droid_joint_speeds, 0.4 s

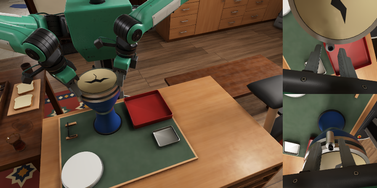R joints 123 38 -111 101 -53 81 110, 544 -126 296, -12 17 -98, -81 -58 0, 32. L joints 131 22 -120 100 -44 68 125, 527 50 295, -9 -19 -98, -91 41 0, 32. Torso joints 563. Base. Camera 1113 7 753, -72 14 -68, 23 97 -4

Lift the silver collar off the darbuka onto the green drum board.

[-0.03, 0.00, -0.01, 0.02, -0.03, -0.04, 0.01, 0.71, -0.02, 0.00, -0.02, 0.03, -0.03, -0.04, 0.01, 0.71, 0.000, 0.000, 0.000, 0.000]
